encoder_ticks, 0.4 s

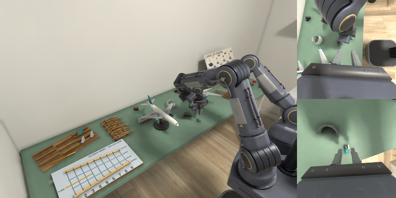R joints -19 58 -4 77 -27 59 51, 539 -80 53, -4 -14 -99, -29 -95 14, 29. L joints -28 37 -25 87 32 56 72, 536 40 214, 10 -53 -84, -98 7 -17, 29. Torso joints 511. Base. Camera -43 858 848, 65 -55 -53, -65 -76 -1
1831,2705,2005,2927,1744,2717,2631,29,1729,2467,1758,3032,2416,2682,2871,29,511,0,0,2048

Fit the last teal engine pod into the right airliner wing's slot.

1835,2713,2005,2925,1742,2710,2626,29,1729,2467,1758,3032,2416,2682,2871,29,511,0,0,2048
